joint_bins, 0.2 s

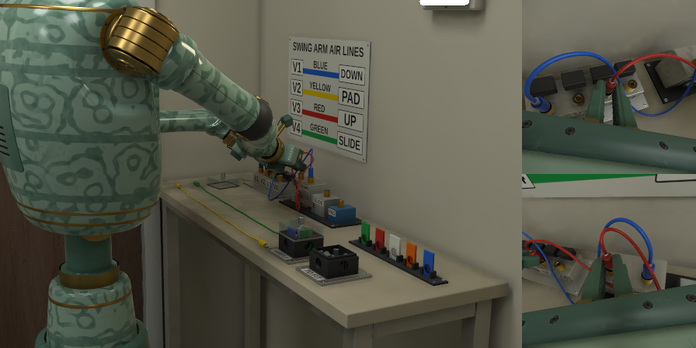R joints 61 -7 -89 52 9 -49 94, 621 119 106, 83 29 -47, 34 -94 1, 11. L joints 36 30 -24 65 80 -52 -25, 635 289 77, 66 -42 -63, -54 -84 0, 11. Torso joints 425. Base. Camera -466 -1481 507, 51 84 -21, 86 -52 1

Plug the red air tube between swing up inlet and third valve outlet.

126 124 127 118 123 135 129 1 129 125 128 121 130 131 120 1 128 128 128 128
